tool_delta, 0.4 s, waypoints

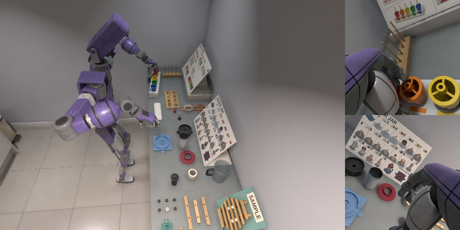R -96 877 751, 0 100 1, 99 0 10, 56, tips 15 11 124, 24 82 125, 6 82 126, -10 40 66. L -137 1081 1597, -1 100 0, -83 0 -55, 57, tips 15 -11 125, 24 -82 125, 6 -82 126, -10 -40 66. Base. Camera 2070, 3 72 69, 100 -4 0

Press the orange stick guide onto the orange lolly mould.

R500500500500500500501t500500500i500500500m500500500r500500500 L498510512500498500500t500500500i500500500m500500500r500500500 B500501500
